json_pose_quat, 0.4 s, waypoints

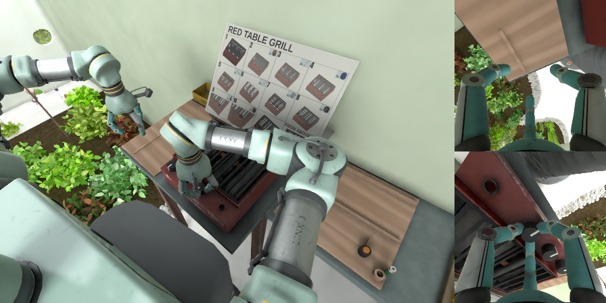R 349 91 96, 1 1 -100, -23 97 0, 24, tips 0 -20 144, 19 9 144, -17 9 144. L 410 419 141, 0 0 -100, -11 -99 0, 74, tips 0 45 147, 39 -22 146, -39 -23 146. Base. Camera 117 -200 676, 51 39 -77, 54 -84 -7
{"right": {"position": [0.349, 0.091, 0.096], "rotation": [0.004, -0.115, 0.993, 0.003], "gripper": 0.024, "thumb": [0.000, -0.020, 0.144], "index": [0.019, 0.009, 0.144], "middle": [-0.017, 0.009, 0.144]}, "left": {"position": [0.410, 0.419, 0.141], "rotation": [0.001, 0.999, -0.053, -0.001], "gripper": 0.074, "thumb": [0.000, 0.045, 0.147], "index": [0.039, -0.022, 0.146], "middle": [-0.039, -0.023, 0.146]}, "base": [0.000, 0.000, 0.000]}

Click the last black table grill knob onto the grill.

{"right": {"position": [0.350, 0.091, 0.095], "rotation": [0.000, -0.120, 0.993, 0.000], "gripper": 0.010, "thumb": [0.001, 0.007, 0.129], "index": [-0.016, -0.009, 0.119], "middle": [0.016, -0.008, 0.119]}, "left": {"position": [0.412, 0.420, 0.140], "rotation": [-0.003, 0.999, -0.053, 0.001], "gripper": 0.075, "index": [0.040, -0.022, 0.147]}}
